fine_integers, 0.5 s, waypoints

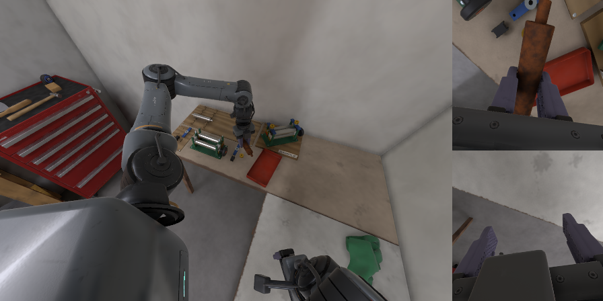R 319 24 243, 0 0 -100, 0 -100 0, 94. L 339 567 153, 12 -4 -99, 97 22 11, 29. Base. Head 82 52. Camera 171 74 753, 9 61 -79, 99 -14 0
31917,2357,24290,31400,9,11,9400,33872,56720,15257,18907,23591,630,2932,0,0,0,14257,9115

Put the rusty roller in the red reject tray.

31946,2397,24295,31411,9,5,9400,43280,51748,13191,23231,18409,609,15,-4,2,-3,14235,9116
